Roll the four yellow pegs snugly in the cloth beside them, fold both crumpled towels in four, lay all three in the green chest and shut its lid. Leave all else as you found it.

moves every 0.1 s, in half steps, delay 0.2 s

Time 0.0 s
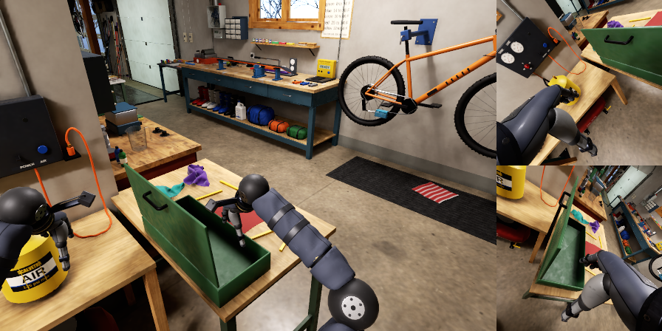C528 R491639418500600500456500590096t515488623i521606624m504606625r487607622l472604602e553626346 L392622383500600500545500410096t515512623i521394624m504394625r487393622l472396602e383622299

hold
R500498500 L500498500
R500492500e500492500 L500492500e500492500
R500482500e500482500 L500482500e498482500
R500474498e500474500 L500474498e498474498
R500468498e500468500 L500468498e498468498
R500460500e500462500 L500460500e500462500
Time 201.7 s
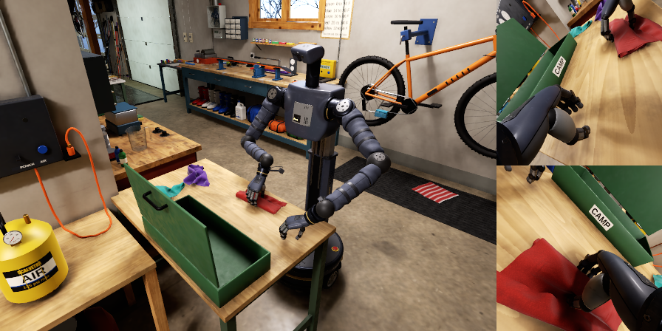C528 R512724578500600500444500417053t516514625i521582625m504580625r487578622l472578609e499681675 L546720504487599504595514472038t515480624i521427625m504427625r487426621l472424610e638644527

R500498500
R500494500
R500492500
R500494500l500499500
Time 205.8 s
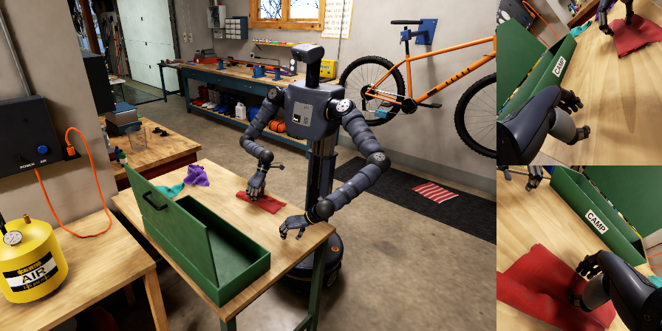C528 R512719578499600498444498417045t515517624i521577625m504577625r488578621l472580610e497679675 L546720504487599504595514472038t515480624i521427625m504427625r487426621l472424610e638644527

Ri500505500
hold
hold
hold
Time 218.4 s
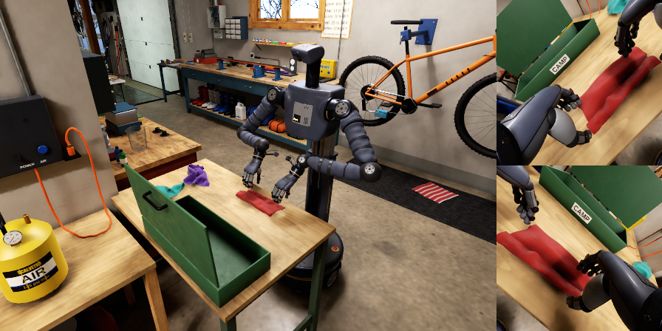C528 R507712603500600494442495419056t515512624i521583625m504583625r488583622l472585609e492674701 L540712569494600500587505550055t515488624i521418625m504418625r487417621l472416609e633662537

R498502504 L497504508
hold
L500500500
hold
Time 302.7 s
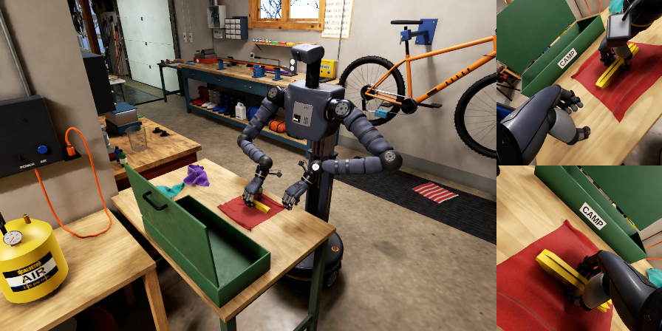C528 R507724573497600498435496424043t515516625i521574626m504574626r487574622l473577609e494676669 L551710550492600504591506542041t515481625i521426626m504425626r487425622l472423609e652644532

Rt500504500
R498498500t500505500
hold
hold
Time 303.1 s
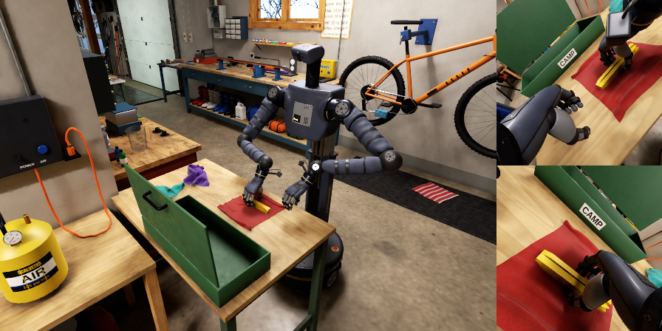C528 R507724573497600497435496424042t515517624i521574626m504575626r487575622l473577609e493675669 L551710550492600504591506542041t515481625i521426626m504425626r487425622l472423609e652644532

hold
R502494500 L498500502
R502486502t500499500i500501500m500501500 L495500507
R500472502 L489500513
R501460506498500500500 L486502520500498498500
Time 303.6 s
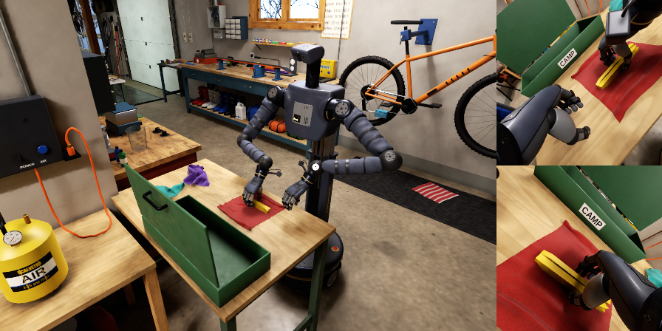C528 R507722573497600497435496424041t515519624i521575626m504575626r487575622l473577609e493675668 L551710551492600504591506542041t515481625i521426626m504425626r487425622l472423609e652645533

R500462516 L483504524500496498500
R497472526500498500500t500501500i500499500m500499500 L481504528500494500500
R496484535500496498500e479488532 L479504528498494500500
R498494538498494498500r500499500l500499500 L479506528498496498500t500499500m500501500r500501500
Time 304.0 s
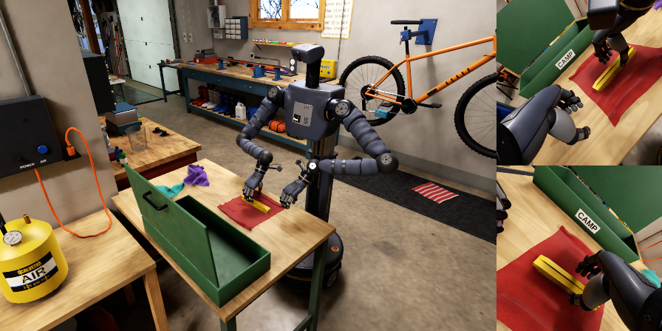C528 R507715576497600497435495424042t515518624i521575626m504575626r487575622l473577609e491674671 L547711555492600504589505544041t515481625i521426626m504425626r487425622l472423609e647650533

R499498544498494498500t500501500 L479506528498496498500
R499500548500494498500i500499500m500499500 L479506526498494498500i500501500l500501500
R498500553498494498500t500501500 L479504526t500499500
R498500557498494498500i500499500r500499500l500499500 L477504527498496500500r500501500
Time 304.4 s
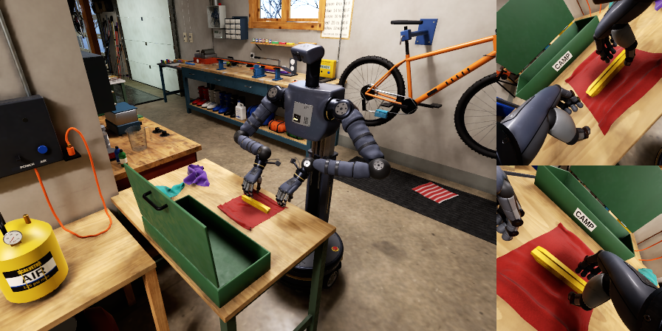C528 R507714584498600495438495421040t515519624i521574626m504574626r487575622l473576609e487672681 L543712561493600502588505547040t515481625i521426626m504426626r487426622l472423609e640657536

R499500561t500501500 L479506524498494500500
R500500556500496500500 L482506522
R501500542500496500500 L488504515500498498500
R501500528500496498500 L493502509
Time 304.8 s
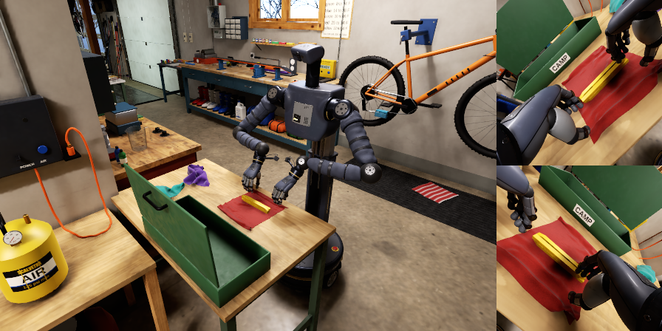C528 R506714596499600494441495419039t515520624i521573626m504574626r487574622l473576609e485669694 L539713566493600501586505550039t515480625i521426626m504426626r487426622l472424609e634663538

L496502504500498500500
R500500504500500500500 L498500500e496498496
R500500500
hold
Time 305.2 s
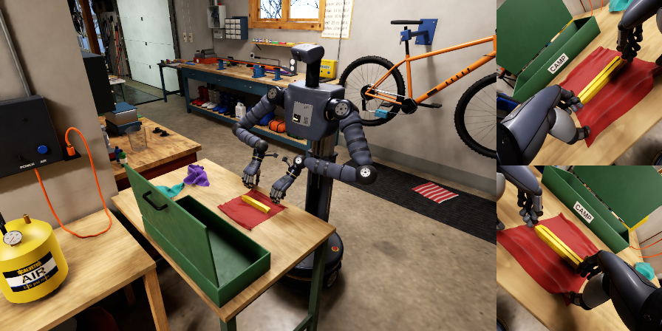C528 R506713602500600494443495418038t515520624i521573626m504574626r487574622l473576609e485668698 L537713568494600500586505552039t515480625i521426626m504426626r487426622l472424609e631665539

hold
hold
R509512507t500503500i500498500m500499500r500499500l500499500e500500502 L508512503t500497499i500504499m500502499r500502500l500502500
R515524512t500507499i500495499m500497499r500498500l500498500 L515524506t501492499i500506499m500503499r500503500l500504500
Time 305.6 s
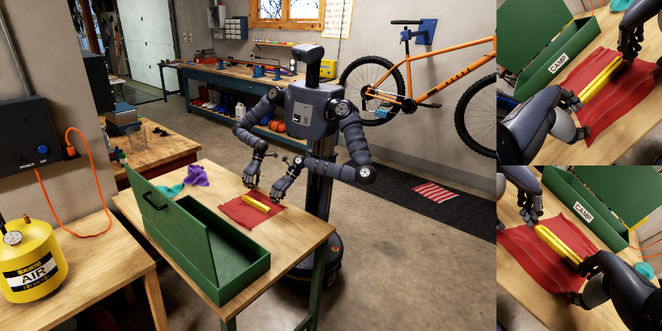C528 R507714602500600494443495418038t515520624i521573626m504574626r487574622l473576609e485668698 L537714568494600500586505551039t515480625i521427626m504426626r487427622l472424609e631664539

R513528513t500502500i500498500m500499500 L515530508500502500500t500497500i500503500m500501500
R509528509t500506499i500496499m500497499r500498500l500498500 L511530505t501491498i500505499m500503499r500502500l501503500
R502530502t499500500i499500500m501500500 L504532502t499500500i500501500m500500501
R498530496t500505499i500497500m500498500 L500530502t500492499i500504499m500503500r500501500
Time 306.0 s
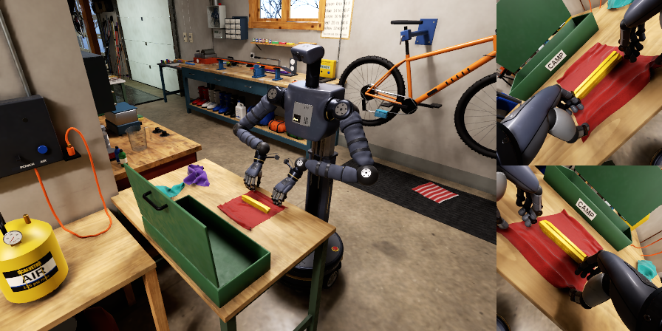C528 R509719604500600494443495418031t515525624i521570625m504572625r487571622l473574609e486669700 L540719569494600500586505551029t516474624i521432625m504429625r487429622l472428609e634666540

R498520498t500497501i500501501 L500518500t499504502i500498501
L500506500t500498500i500501500m500502500
R500500500i500502500 Lt500505501i500497501
Rt500499500
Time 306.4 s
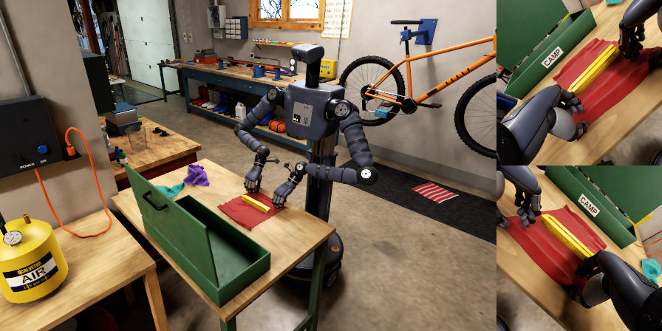C528 R509723603500600494443495418030t515525624i521569626m504570625r487571621l473573609e488670700 L540723569494600500586505551025t515472624i521433625m504431625r487430622l473429609e635667542

Li500498500
R498502500 L500504500
R500504500 L500506500
R500504500 L500508500
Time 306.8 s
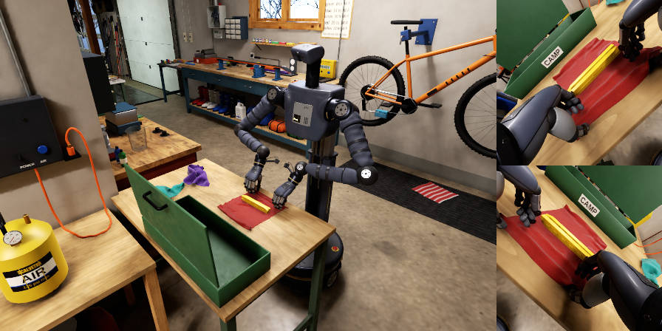C528 R508724603500600494443495418031t515524624i521570625m504570625r487571621l473573609e488670700 L540724569494600500586505551029t515475625i521431625m504431625r487430622l473429609e635667542

R500504500 L500508500
R500504500 L500512500
R500504500 L500510500
R500506498
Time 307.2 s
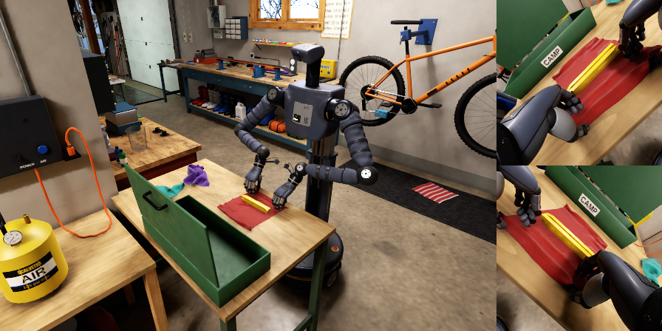C528 R509724603500600494443495418031t515524624i521570625m504570625r487571621l473573609e488670700 L540724569494600500586505551029t515475624i521431625m504431625r487430622l473429609e634667542

Rr500498500l500498500 L500508500r500503500l500502500
R498508498t501505500i500498500m500499500 Lt501494499i500502500m500502500r500506500l500506500
Rt501511498i500495499m500498499r500497500l500497500 L498508498t501488497i500506499m500503499
R498506498t502519495i500490498m500495499 Lt502479494i500510497m500506498
R496506496t502521494i500490498m500494499r500497500l500496500 L496506496t503475491i499513496m500507497r500502500l500502500
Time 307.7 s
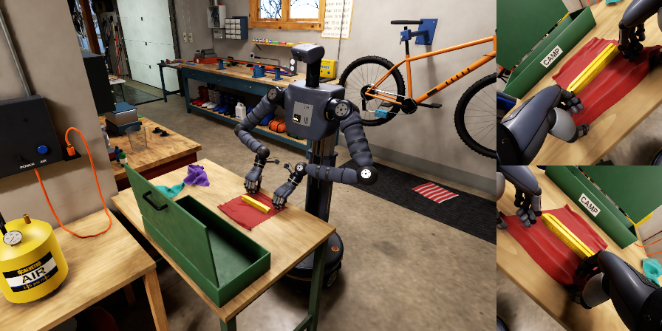C528 R509724603500600494443495418027t515526624i521568625m504569625r487569621l472571609e488671700 L540724569494600501586505551024t515472624i521433625m504433625r487435622l473433609e634667542

R495504494t502518493i499490497m500494498r500495500l500495500 L496504498t502482493m500506498r500502500l500502500
Rt502513495i499492497m500494498r500494500l500494500 L498502498t501490496i500507498m500504499r500503500l500502500
R500502500t501509497i500493498m500495499r500495500l500495500 L498504500m500503500l500503500
R500504498 L498506498t501490496i500509498m500503500r500503500
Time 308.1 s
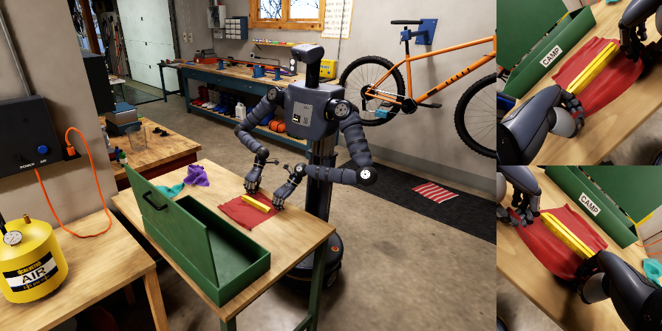C528 R508725603500600494443495418000t516546618i521559623m504562623r487564622l472566609e488671700 L539725569494600500586505551000t516454619i520441623m504440622r487438622l473436609e634668542

R498504496t501510496i500491497m500497500r500497500l500497500 L498506498t501489496m500503500l500503500
R498506496i499490497m500497500r500497500l500497500 L498508498i499510498m500503500r500502500
R498508496t501511496i499489497m500497500 L496510498t501487495i499511497m501504500r500502500l500503500
R498508496t501511495m501497500r500498500l500498500 L496512496r500503500
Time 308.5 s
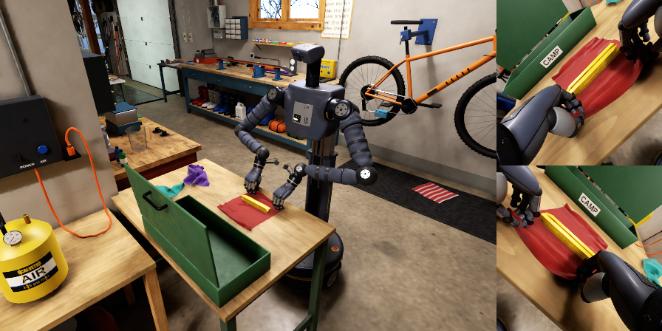C528 R508725602500600493443494418000t516547619i521559623m504558623r487559622l472561609e488671699 L538725569493600500586506551000t516455620i521441624m504442623r487441622l473439609e634668542

R496508496t502512495i500489497r500498500l500498500 Lt502486494i500512496m500504499l500502500
R496508496t502513494i500488496m500497499r500498500l500498500 L498512496t502485494m500504499r500502500l500502500
R496508496t502514494m500497499r500498500 L497512494
R496508496i499488496m500496499l500499500 Lt502484493i499513496m500504499r500501500
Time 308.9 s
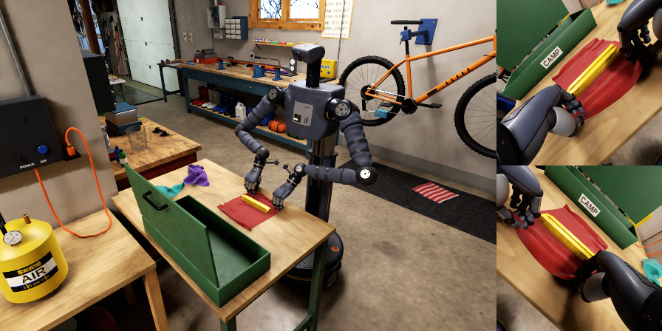C528 R508725602500600493443494418000t516546620i521558624m505557623r487557622l472559609e488671699 L538725569493600500586506551000t516455620i521441624m504444623r487444622l472442609e633668542

R496508496r500499500l500499500 L498512496r500502500l500501500
R496508496t502515494i499487496r500499500l500499500 L497512494i499514495m500505498l500501500
Rt502515493r500498500l500499500 Lt502483492l500502500
Rt502516493i499486495m500496499l500499500 Lr500501500
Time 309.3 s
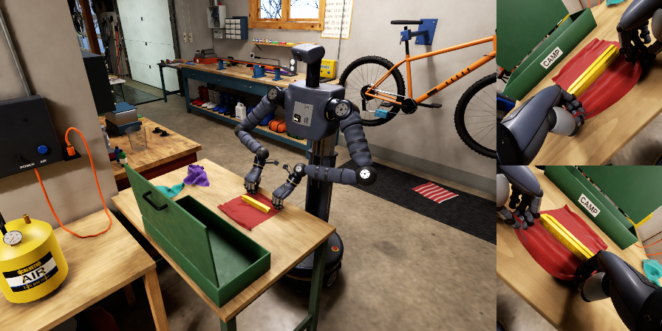C528 R507725601500600493443494418000t516546620i521558624m504556623r487555622l472557609e488671699 L537725568493600500586506551000t516455621i520441625m504444624r487445622l472443609e633668542

R498508498m500495498l500498500 L500512496
L500510496i500514495
R498506498t502517492r500499500
hold
Ri498485494
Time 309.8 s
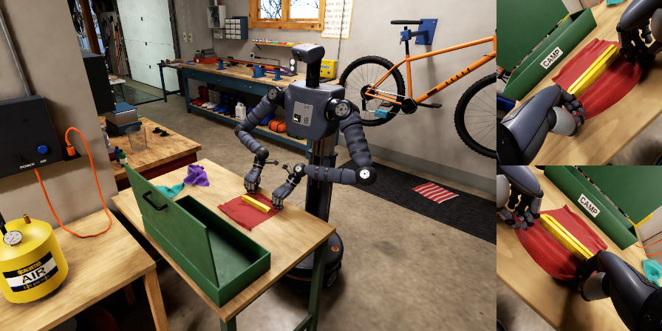C528 R507725601500600493443494418000t517546621i522558625m504555624r487553622l472555609e488671699 L537725568493600500586506551000t517455621i521442625m504445623r487447622l472445609e633668542

Lt501482492
hold
Lm501504499r500501500
Li499515494m501505498l500501500
R496498498 L500502496
R496490498504500500500 L500494496t501482491i499516494m500505498
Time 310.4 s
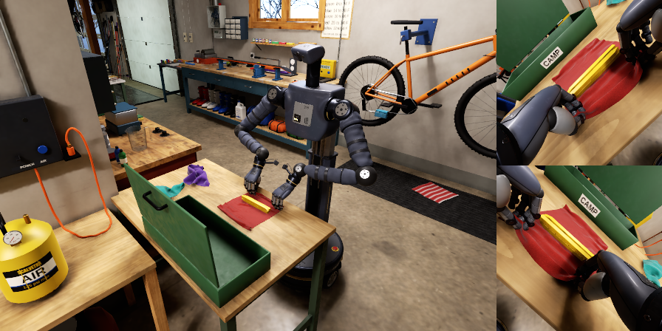C528 R507725601500600493443494418000t516546621i521559625m504555624r487553622l472555609e488671699 L537725568493600500586506551000t517454621i522441625m505446624r487447622l472445609e633668542

R493482495504500498500t502517492 L496486496502500496500
R493476495504502498500 L494478497502498496500
R491476493506502495500 L491476493503498494500r500501500
R489476489508500495500i499484494m501495498 L491478491503500492500t501482491
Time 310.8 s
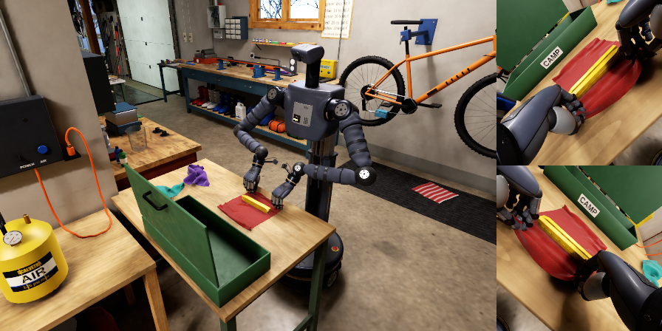C528 R506722601501600496442497418000t516547621i521559625m504555624r487553622l472555609e487670697 L537722567495600501586503551000t517454621i522441625m504446624r487448622l472446609e632667541

R486478485510500495500 L487478487505500491500
R482480484511500493500l500499500 L485480488507500489500
R482484482511500493500r500499500 L484482486507500489500
R482488482509500493500 L482486486505500489500
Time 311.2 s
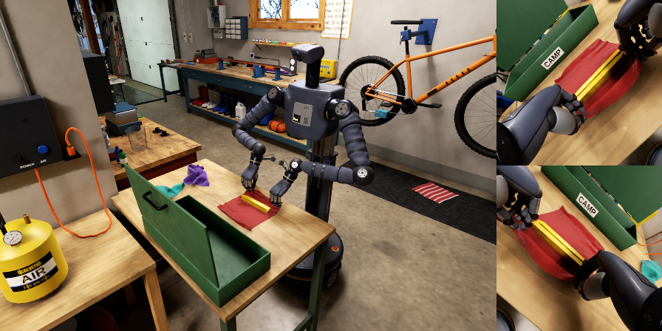C528 R503717598505600502442505419000t516547621i521559625m505555624r487553622l472555609e484668692 L534718565502600505586496552000t517454621i522441626m504446624r487448622l472446609e627665539

R480492480509500493500 L482490484505500489500
R478494480509500493500 L482492482507500489500
R480496480509500493500 L482496484507500489500
R480498482508500495500 L482498486505500491500
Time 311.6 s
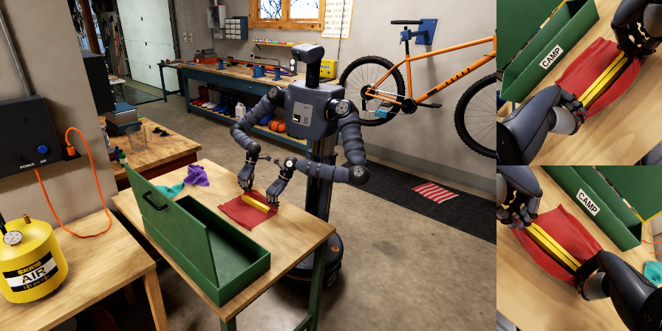C528 R499715594511599510443514419000t516547621i521559625m505555624r487552622l472554609e481666686 L531715562510599510585486551000t517454621i522441626m504446624r488449622l472446609e621663537

R487498487506500497500e492490481 L487498487504500496500
R493498493 L491498493502500498500
R498500496
R498500500500500500500
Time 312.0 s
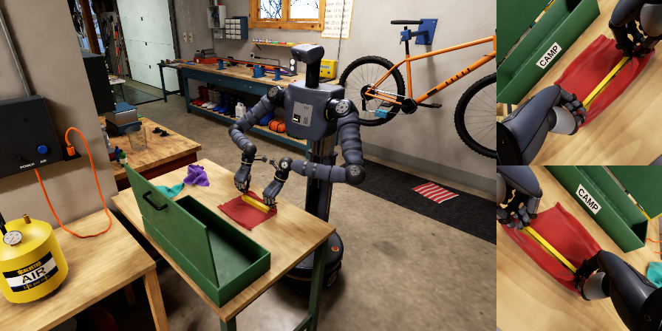C528 R496714591514598514443519420000t516547621i521559625m505555624r487552622l472554609e480664682 L528715559515598513584481550000t517454621i522441626m504446624r488449622l472446609e618662536

hold
hold
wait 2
R500502498502500498500 L498502498502500498500
R498502496 L496502496502500496500
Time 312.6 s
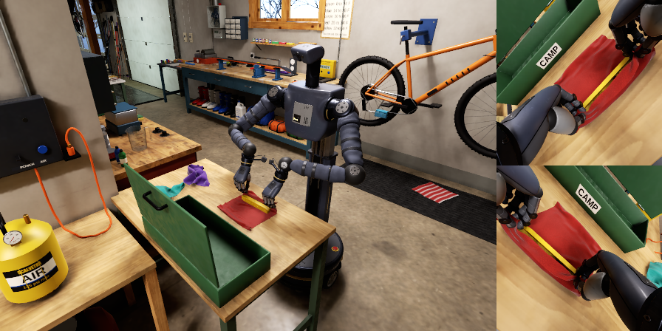C528 R496714591514598514443520420000t516547621i521559625m505555624r487552622l472554609e480664682 L528715559515598513584481550000t517454621i522441626m504446624r488449622l472446609e617662536

R493502491504500498500 L491502493503500494500
R489502489506500495500 L489502491505500493500
R487504487507500493500 L489502489505500491500e479490494
R486504485509498493500 L487502487505500491500
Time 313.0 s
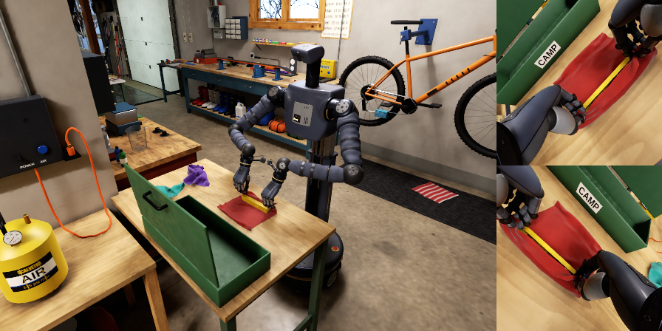C528 R495715590516597517444523421000t516547621i521559625m505555624r487552622l472554609e480664680 L526715558519597515583476550000t517454621i523441626m504446624r488449622l472446609e615662536

R486504485509500493500 L487504487507500489500
R487504487509500493500 L487504487507500489500
R487504487509500493500 L487502489505500491500
R487502487510500495500m500495498 L489502491505500491500
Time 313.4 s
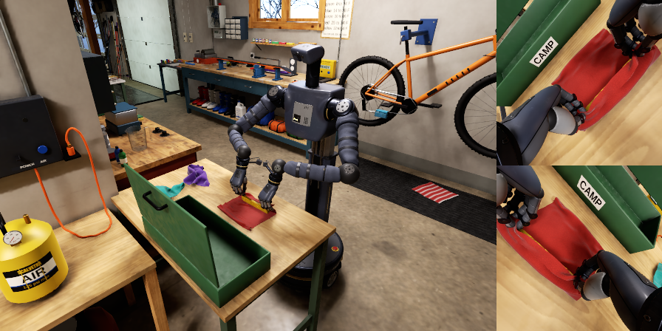C528 R492716587522594525446533423000t516547621i521559625m505555624r487552622l472554609e480663674 L524716555527594520581467549000t517454621i523441625m504446624r488449622l472446609e609660535

R493502491508500495500 L491502495503500494500
R495500494 L496502496502500496500
hold
L500500500
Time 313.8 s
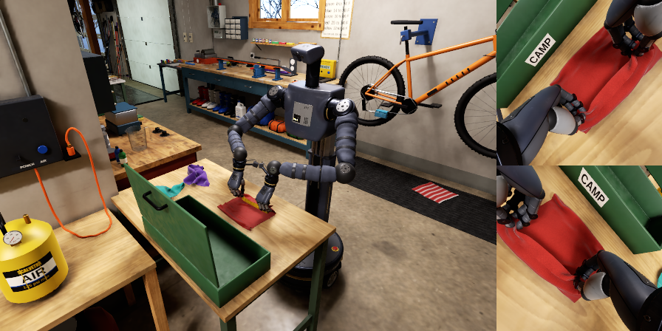C528 R490716585525593529447538424000t516547621i521559625m504555624r487552622l472554609e480662670 L522716554531593522579462548000t517454621i523441625m504446624r488449622l472446609e606660536

hold
hold
R498502498t502515493i499485495m500496498r500501500l500501500 L498502498t501484493i498515495r500499500
R498502496t500504498i499492497m500500499r500505500l500505500 L496502496t499495498i498508497m500499500r500495500l500496500
R497502494t499489503i500501500m500506501r500508500l500509500 L494500497t498510502i498499499m500492501r500493499l498491500
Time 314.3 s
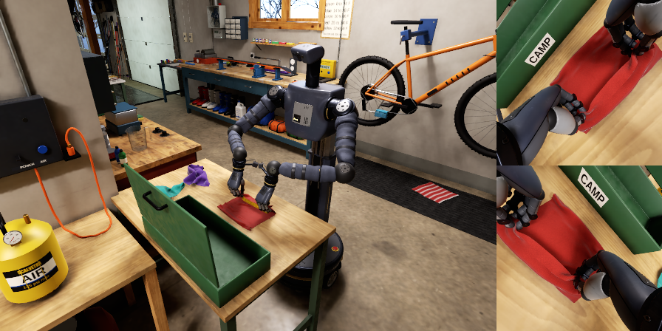C528 R490716585525593529447538424000t516546621i521559626m504555624r487552622l472554609e480662670 L522716554531593522579462548000t517454621i523441626m504446624r488448622l472446609e606660536

R495500492t499486503i500502500r500508500l500507500 L494500497t498513503i499498500m500493502r500492500l499492500
R495500492t499479503i500510500m500512501r500511500l500509500 L494500497t498521503i500491500m500487501r500489500l500491500
R495500494t500491501i500504500m500504500r500504500l500504500 L493500495t499510502i500495501m500496501r500494500l501495500
R496498496t500491500i500508500m500508500r500509500l500509500 L493498495t500510500i500492500m500492500r500491500l500491500
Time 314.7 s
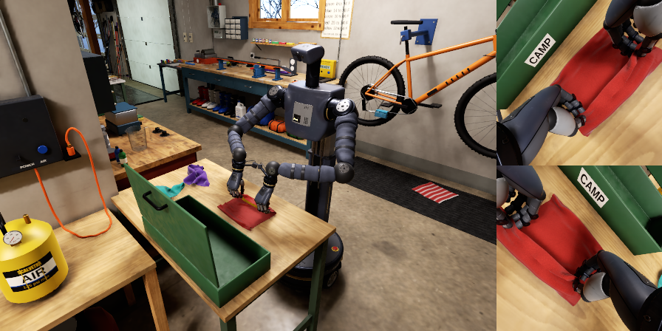C528 R489716584525593529447538424009t515536624i521560625m504560625r487560621l472562609e480662669 L521717553531593522579462548009t515464624i521440625m504440625r487441621l471438609e604660536

R496496496 L494496497l501493500
R498496496t500496500 Lt500504500
Lt500501500
hold
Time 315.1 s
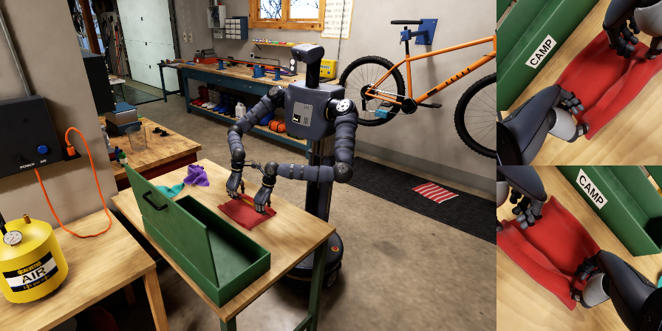C528 R488716583525593529447538424029t515525624i521569625m504569625r487570622l472571609e480661668 L519716552531593522579462548030t515476624i521431625m504431625r487431621l472428609e603659536

hold
R498498498i500501500l500501500 L498496498i500499500r500499500
R493494493t500498500i500502500m500501500r500501500l500502500 L493494493t500501500i500498500m500499500r500498500l500499500
R487488487498500502500 L486488485500500502500
R480486482494500505500t500497500i500502500m500503500r500502500l500502500 L480486482497500506500t500503500i500498500m500498500r500498500l500497500
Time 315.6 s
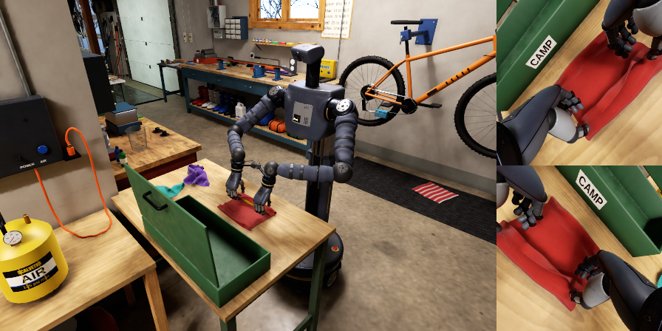C528 R488715582525593529447538424032t515524624i521570626m504570625r487571622l472573609e480661667 L519715552531593522579462548032t515476624i521430625m504430626r487429622l473427609e603659536

R476484481487500509500m500502500 L477482478492500515500l500498500
R474484483481500512500t500498500i500502500m500502500r500502500l500502500 L477482476488500521500t500503500i500498500m500497500r500498500l500497500
R477486488479500514500 L479484476488500521500m500498500
R479490490481500514500t500499500m500501500r500502500l500502500 L483490478488500519500
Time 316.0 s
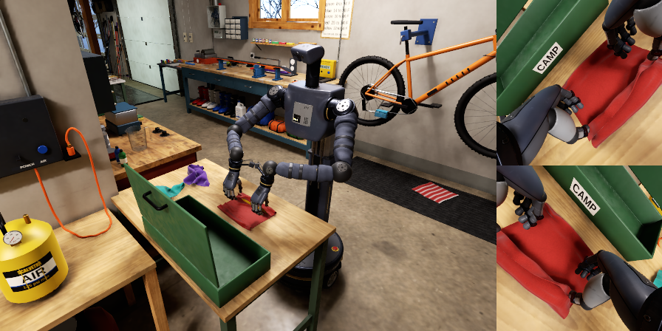C528 R482712577519596521445528421037t515521624i521573626m504573625r487573622l472575609e479660668 L514712547522596517583473549037t515479624i521427625m504427626r487427622l473425609e603658535

R483494494487500509500i500501500m500501500 L488494483492500515500i500499500r500499500
R489496495490500505500 L493498491495500509500
L497500494496500504500
R498500500
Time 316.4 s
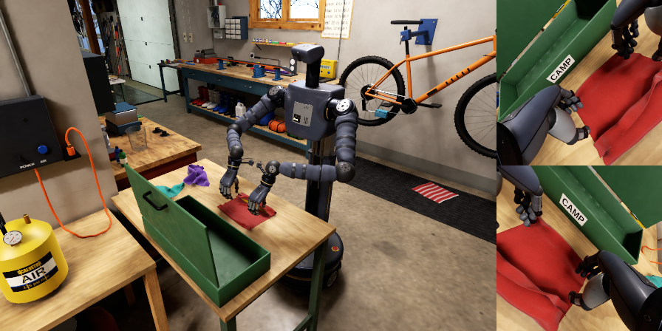C528 R479711576512599511443516419039t515520624i521574626m504574625r487575622l472577609e478661671 L511711543511599511585484551039t515480624i521426625m504426626r487426622l472423609e606658535

L500500500
hold
R500500500
R496500496498500502500 L493498495500500502500
R489502491496500504500 L487500489498500504500
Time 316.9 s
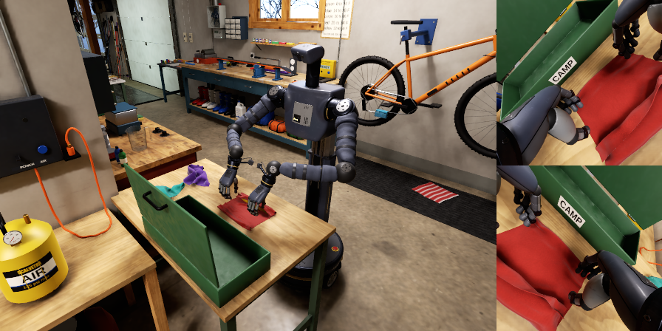C528 R478711575511599510443514419039t515520624i521574626m504574625r487575622l472577609e478661672 L510711543510599510585486551039t515480624i521426626m504426626r487425622l472423609e606658535

R480506482494500505500e497496494 L476504479497500506500
R473512477491500507500 L465508472495500509500e482498502
R471516475487500509500 L462514468493500511500e482500504
R473522477487500509500 L465520472491500513500e489506509
